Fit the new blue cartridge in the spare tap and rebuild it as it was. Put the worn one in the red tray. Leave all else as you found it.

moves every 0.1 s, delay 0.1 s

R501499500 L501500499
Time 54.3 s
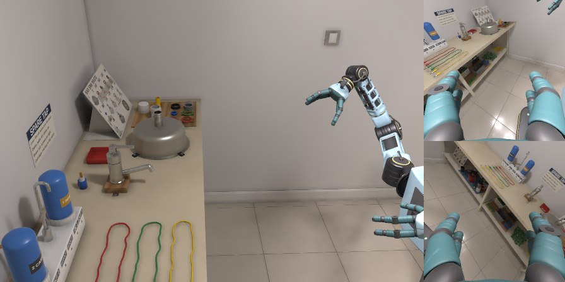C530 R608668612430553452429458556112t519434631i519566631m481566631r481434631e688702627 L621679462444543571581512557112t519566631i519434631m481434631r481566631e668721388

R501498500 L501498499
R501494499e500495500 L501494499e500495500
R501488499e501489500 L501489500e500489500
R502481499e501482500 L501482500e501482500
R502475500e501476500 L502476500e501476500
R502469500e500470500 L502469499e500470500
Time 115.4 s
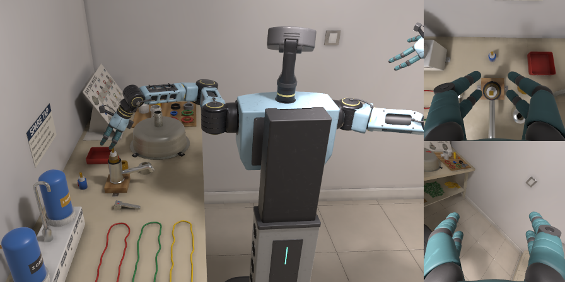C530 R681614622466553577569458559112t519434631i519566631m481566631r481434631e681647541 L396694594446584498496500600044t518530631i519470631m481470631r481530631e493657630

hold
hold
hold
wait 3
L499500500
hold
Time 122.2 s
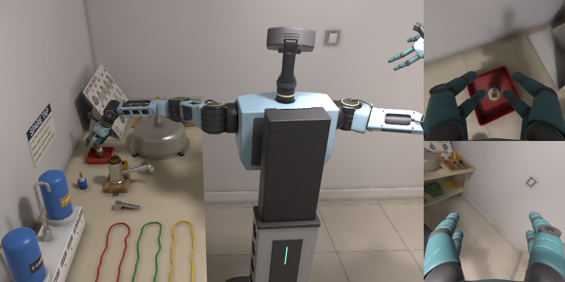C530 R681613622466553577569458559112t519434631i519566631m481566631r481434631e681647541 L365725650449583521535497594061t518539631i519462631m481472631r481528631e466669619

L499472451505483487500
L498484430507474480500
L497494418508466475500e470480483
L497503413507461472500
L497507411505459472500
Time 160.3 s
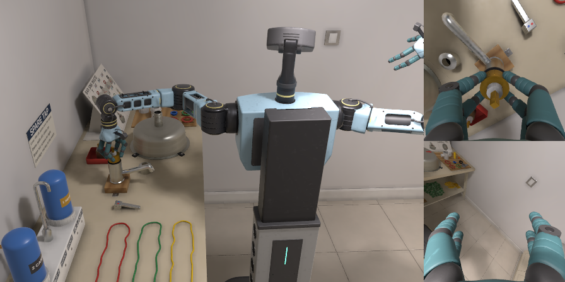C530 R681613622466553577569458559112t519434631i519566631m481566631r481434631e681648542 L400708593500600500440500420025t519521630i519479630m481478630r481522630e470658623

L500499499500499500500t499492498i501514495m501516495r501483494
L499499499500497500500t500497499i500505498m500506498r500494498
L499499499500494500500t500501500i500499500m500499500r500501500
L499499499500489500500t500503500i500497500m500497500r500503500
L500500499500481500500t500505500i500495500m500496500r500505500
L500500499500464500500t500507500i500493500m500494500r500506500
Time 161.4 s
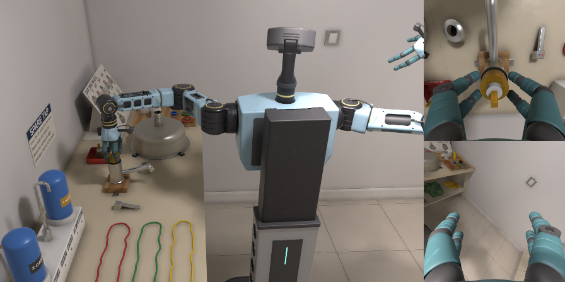C530 R681613622466553577569458559112t519434631i519566631m481566631r481434631e681648542 L400708593500600500510500400045t518530631i519469631m481470631r481530631e470658623

L500500499501422500500
L500500499501422500500
L500500499500422500500
L500500499500422500500
L500500499500422500500
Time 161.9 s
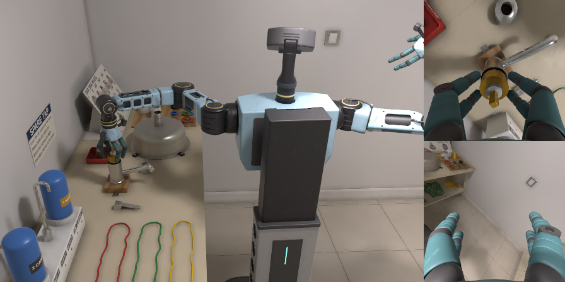C530 R681613622466553577569458559112t519434631i519566631m481566631r481434631e681648542 L400708593500600500591500459044t518530631i519470631m481470631r481530631e469656623

L500500499500422500500e500496500
L500499499500422500500
L500499499500422500500
L499500499500422500500
L499500499500422500500
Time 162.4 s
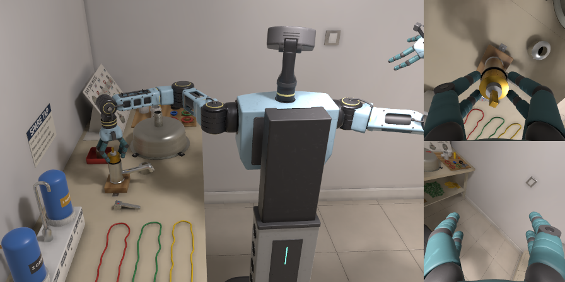C530 R681613622466553577569458559112t519434631i519566631m481566631r481434631e681647541 L400708593500600500581500559044t518530631i519470631m481470631r481530631e469655623

L500500499500423500500
L500500499500423500500
L500500499500422500500
L500500499500422500500e501495501
L500499499500422500500
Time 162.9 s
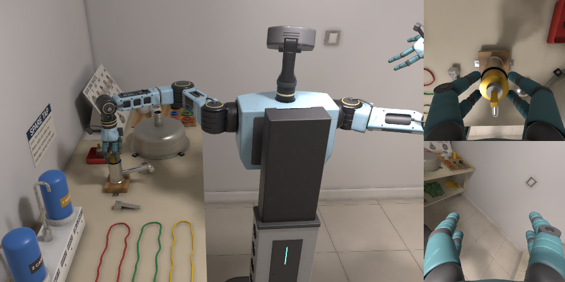C530 R681613622466553577569458559112t519434631i519566631m481566631r481434631e681647541 L400708593500600500489500599044t518530631i519470631m481470631r481530631e469655623

L500499499500422500500
L500499499500422500500
L500500499499422500500
L500500499499422500500
L500500499500426500500
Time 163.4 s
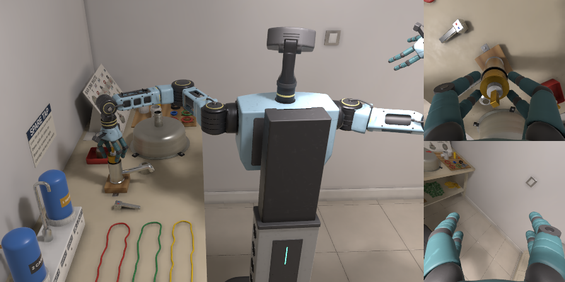C530 R681613622466553577569458559112t519434631i519566631m481566631r481434631e681648542 L400708593500600500408500539044t518530631i519470631m481470631r481530631e470654623

L500500499500446500500
L500500499500468500500
hold
hold
hold
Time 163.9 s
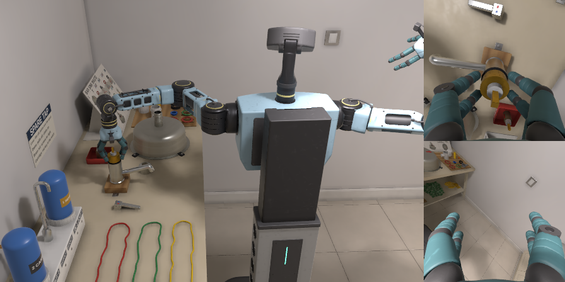C530 R681613622466553577569458559112t519434631i519566631m481566631r481434631e681648542 L400708593500600500404500472044t518530631i519470631m481470631r481530631e470654623

hold
L499500499501503500500t500494500i500506500m500505500r500495500
L499500499501507500500t500488500i500512500m500512500r500489500
L499500499500517500500t500492500i500509500m500509500r500492500e500497500
L500500499500528500500t500495498i500509498m500509498r500492498
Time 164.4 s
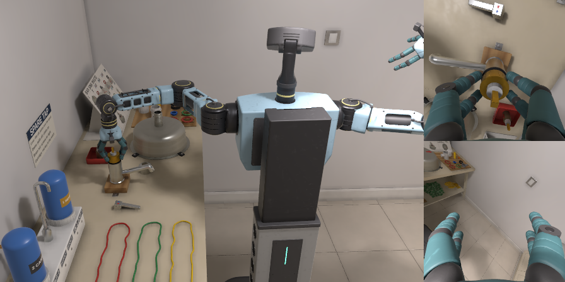C530 R681613622466553577569458559112t519434631i519566631m481566631r481434631e681648542 L400708593500600500404500473034t518525631i519474631m481474631r481526631e470654623

L500500499500544500500t500489495i500518493m500518493r500482494
L500500499500559500500t500486494i500522491m500522491r500479492
L500499499500569500500t500486495i500522491m500522492r500478492
L500499499500574500500t500485495i500524490m500524490r500476490e500500500
L500499499500576500500t499483494i500527488m500527488r500473488
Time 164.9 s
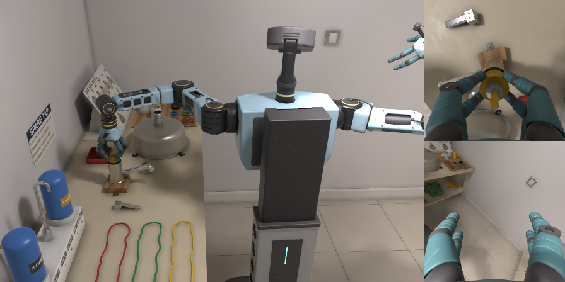C530 R681613622466553577569458559112t519434631i519566631m481566631r481434631e681647541 L400709593500600500405500532026t519521630i519479630m481478630r481522630e469654623

L500499499500576500500t499482493i500528487m500528487r500472487
L500499499500577500500t499483493
L500499499500577500500e500501500
L500499499500577500500
L500499499501576500500
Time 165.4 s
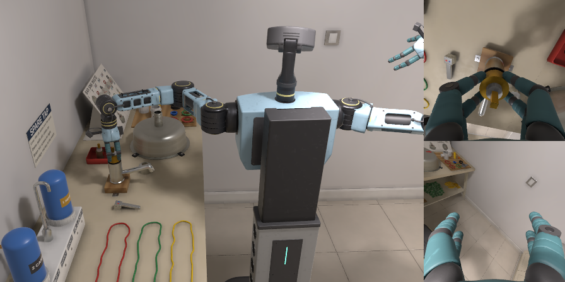C530 R681613622466553577569458559112t519434631i519566631m481566631r481434631e681647541 L400709593500600500478500598025t519520630i519479630m481478630r481521630e470655623

L500499499501576500500
L500499499501576500500e500500500
L500499499500577500500
L500499499500577500500
L500499499500577500500
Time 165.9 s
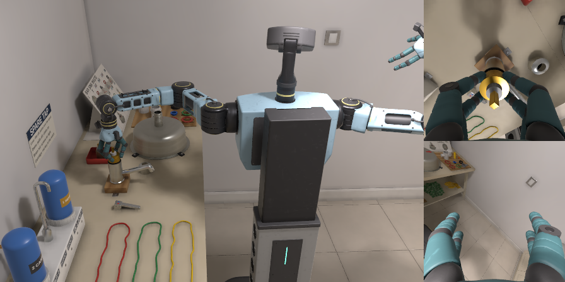C530 R681613622466553577569458559112t519434631i519566631m481566631r481434631e681647541 L400709593500600500573500569025t519520630i519479630m481478630r481521630e470655623

L500499499500577500500e500500500
L500499499500577500500
L500499499500577500500
L500499499500576499500
L500499499500576499500
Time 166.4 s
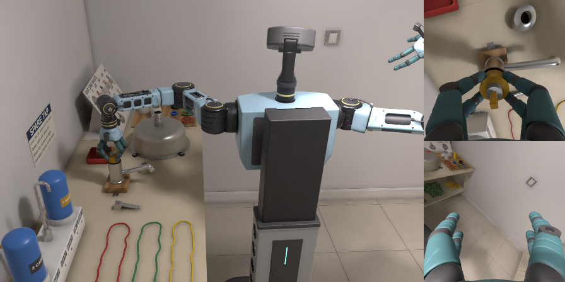C530 R681613622466553577569458559112t519434631i519566631m481566631r481434631e681647541 L400709593500600500596500472025t519520630i519479630m481479630r481521630e470656623

L500499499500576499500e498501499
L500499499500577500500
L500499499500577500500
L500499499500577500500
L500499499500577499500t499486495i501525489m501524490r501476490e498501499
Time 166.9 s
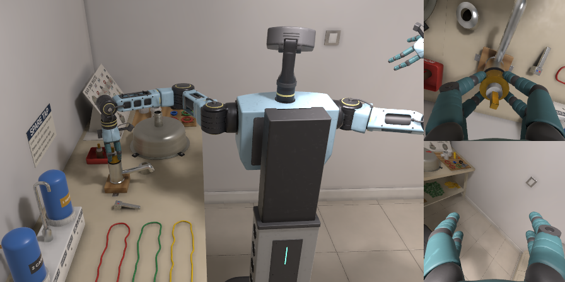C530 R681613622466553577569458559112t519434631i519566631m481566631r481434631e681647541 L400709593500600500525500403025t519520630i519479630m481479630r481521630e470657623

L500499499500573499500t499485495i501527488m501526489r501474489
L500499499500555500500t498484494i501528486m501527487r501472487
L500500499500480501500i501528487m501527488r501471487
Lt497487495i501526488m501528487r501468485
Li501525488m501528487r501470486
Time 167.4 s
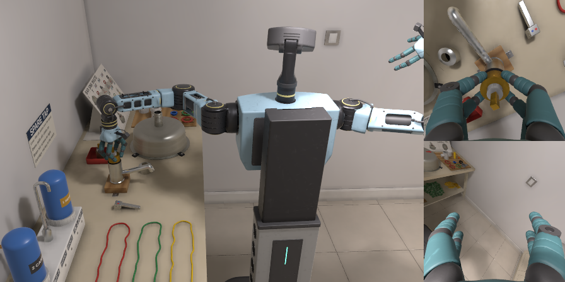C530 R681614622466553577569458559112t519434631i519566631m481566631r481434631e681647542 L400709593500600500453500412022t520518629i519481630m481479630r481523630e470658623

Li501523489m501529487r501470486
Li501522489m501529487r501470486
L497499499t500493498i501512496m501516495r501484495
L497498499t499500500i500501500m500499500r500500501
Lt500502500i500498500m500498500r500502500
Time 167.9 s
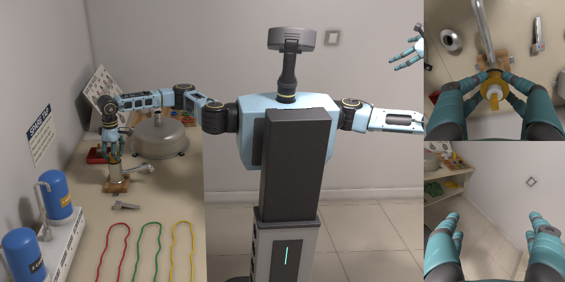C530 R682614622466553577569458559112t519434631i519566631m481566631r481434631e681647542 L400709593499600500481500402021t519519630i519482630m481477630r481524631e470658623

L497498499t500504500i500496500m500496500r500504500
L497498499t500511500i500488500m500491500r500510499
L498497499t499527500i500473500m500477500r500523499
L499493499t499526500i500472499m500481500r500518500
L500486499t500515500i500483500m500487500r500512500
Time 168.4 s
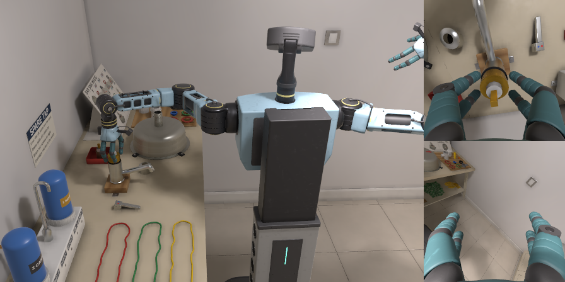C530 R681613622466553577569458559112t519434631i519566631m481566631r481434631e681647542 L400708593500600500483500402057t519538631i519464631m481462631r481538631e470657623

L500477499t500503501i500495500m500496500
L500468499t500498501
L503465503500492499500
L509467509500477499500
L515481517500460499500
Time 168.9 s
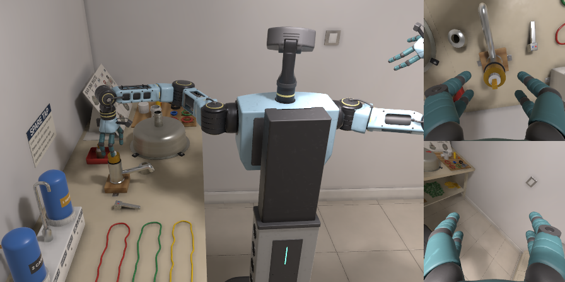C530 R681613622466553577569458559112t519434631i519566631m481566631r481434631e681647542 L400698594500600500486500401076t519546631i519454631m481455631r481545631e469654623

L521499524500445500500
L524517529500435500500
L526528530500430500500
L525534529501428500500
L524537527501428500500e532512508
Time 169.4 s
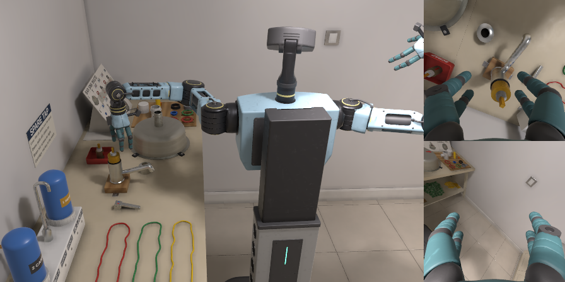C530 R681614622466553577569458559112t519434631i519566631m481566631r481434631e681647542 L408700604500600499559500420075t519546631i519454631m481455631r481545631e479655627

L523539526501428499500e530511506
L523540525501428499500e530510505
L522540524500428499500e526511503
L521540523500427500500e525510502
L519537521500427500500e524507502
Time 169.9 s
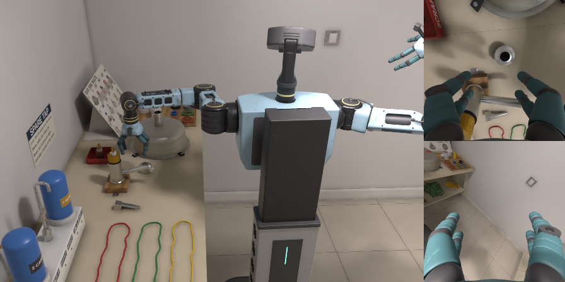C530 R681614622466553577569458559112t519434631i519566631m481566631r481434631e681647541 L418715614501600500600499504075t519546631i519454631m481455631r481545631e491660630

L517534519500427500500
L513528515500431500500
L510522511500438500500
L506516507500452500500
L503509503500470500500
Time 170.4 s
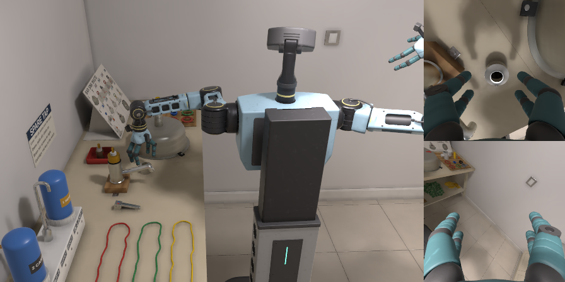C530 R681614622466553577569458559112t519434631i519566631m481566631r481434631e681648542 L424727621501600500557500582075t519546631i519454631m481455631r481545631e498663630

hold
hold
hold
hold
hold
L500508498t500495500i500506500m500505500r500495500
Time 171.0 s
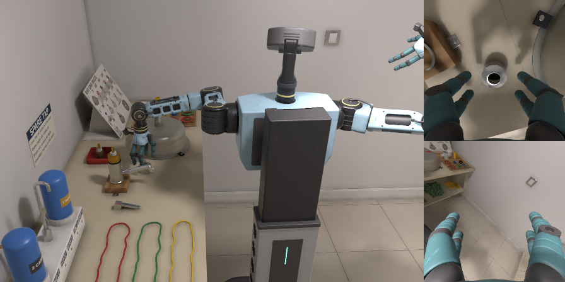C530 R681614622466553577569458559112t519434631i519566631m481566631r481434631e681648542 L424729622501600500540500592075t519546631i519454631m481455631r481545631e499663630

L500516498
L500524498r500495500
L500527499t500495500i500505500m500505500r500495500
L500525499t500495500i500505500m500505500r500495500
L500520499501500501500t500495500i500505500m500505500r500495500
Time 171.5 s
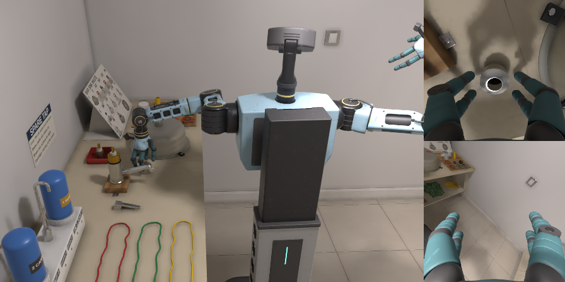C530 R681614622466553577569458559112t519434631i519566631m481566631r481434631e681648542 L424736621501600500540500592063t519539631i519461631m481460631r481540631e498666629

L500512499t500495500i500505500m500505500r500495500
Lt500495500i500505500m500505500r500495500
Lt500495500i500505500m500505500r500495500
Lt500495500i500505500m500505500r500495500
Lt500495500i500505500m500505500r500495500
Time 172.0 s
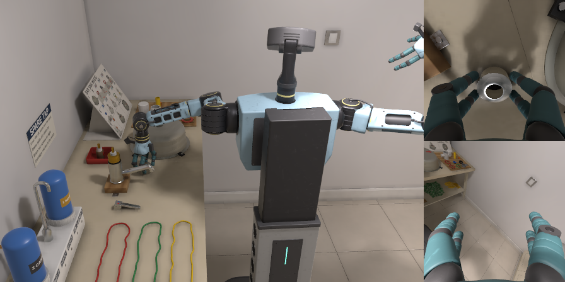C530 R681614622466553577569458559112t519434631i519566631m481566631r481434631e681648542 L425740621500600500540500592048t519532631i519467631m481467631r481533631e498668629

Lt500495500i500505500m500505500r500495500
Lt500495500i500505500m500505500r500495500
Lt500500499i500499500m500500499r500495500
Lt500493498i500510498m500511498r500490498
Lt500479493i500531489m500532489r500470489
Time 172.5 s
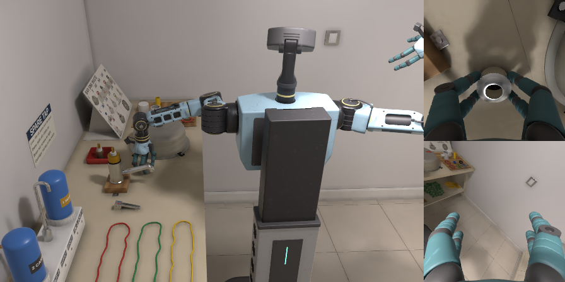C530 R681614622466553577569458559112t519434631i519566631m481566631r481434631e681648542 L425740621500600500540500592042t519528631i519470631m481470631r481528631e498669629

Lt500468485i500547474m500548474r500455475
Lt500468485i500547473m500547473r500454473
L499499499t499475490i500539481m500539481r500462481
L499493499t499478492i500537483m500537483r500465484
L499483498500499500500
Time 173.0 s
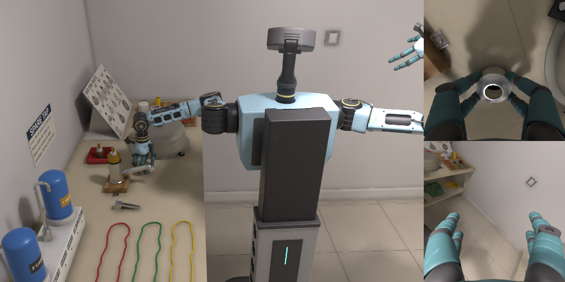C530 R681614622466553577569458559112t519434631i519566631m481566631r481434631e681648542 L424740621500600500540500592036t519525630i519473631m481473631r481526631e498669629

L497464496500497501500e503480504
L494447492500493502500
L489434487500490503500
L485428480500487504500t499474490i500542479m500542479r500460480
L480427474500485504500t499471487i500545474m500545474r500456475
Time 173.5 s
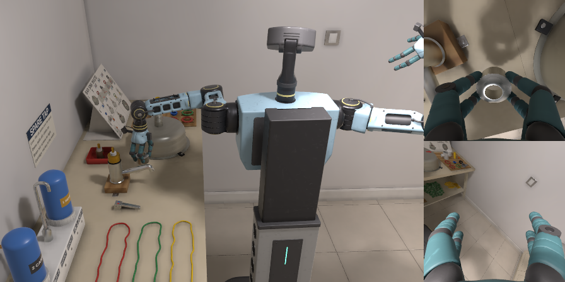C530 R681614622466553577569458559112t519434631i519566631m481566631r481434631e681647542 L423726620498600501535500594036t519525630i519473631m481473631r481526631e499662630

L476428470500485504500t499468485i500549469m500549469r500453470
L472431466500484504500
L469435461501484504500i500549470r500453471
L465442455501484504500e459472491
L462453452501485504500e457474488
